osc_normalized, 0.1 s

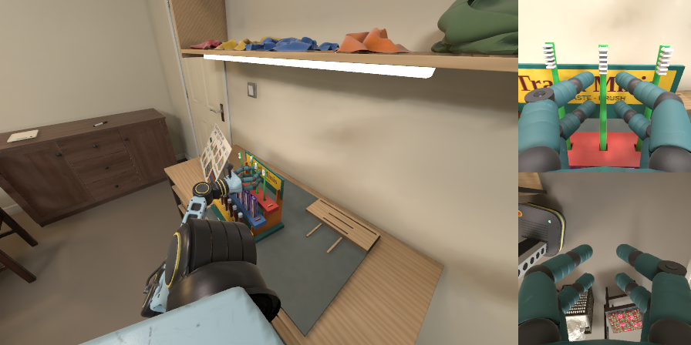R 364 -526 361, 1 -2 -100, 28 -96 2, 24, tips 19 -20 131, 19 20 131, -19 20 131, -19 -20 131. L 279 672 263, 97 24 0, 24 -97 0, 21, tips 19 19 131, 19 -19 131, -19 -18 131, -19 18 131. Base. Head 70 34. Camera 81 83 693, 28 78 -56, 94 -34 0

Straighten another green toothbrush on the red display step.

[0.000, 0.000, 0.000, 0.000, 0.000, 0.000, 0.57, 0.000, 0.000, 0.000, 0.000, 0.000, 0.000, 0.000, 0.000, 0.000, 0.000, 0.000, 0.000, -0.067, 0.000, 0.000, 0.000, 0.000, 0.000, 0.63, 0.000, 0.000, 0.000, 0.000, 0.000, 0.000, 0.000, 0.000, 0.000, 0.000, 0.000, 0.000, 0.000, 0.000, 0.000, 0.000, 0.000]
